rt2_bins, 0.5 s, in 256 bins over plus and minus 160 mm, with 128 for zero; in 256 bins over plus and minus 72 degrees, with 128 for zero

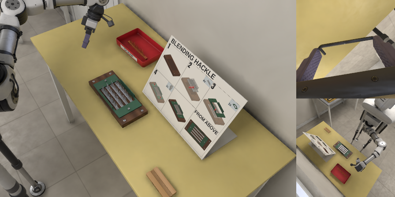R 678 228 121, -51 -4 -86, -49 -80 33, 94. Base. Camera 298 -818 1008, 37 51 -78, 81 -58 0

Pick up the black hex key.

0 101 47 130 53 79 100 80 128 128 128
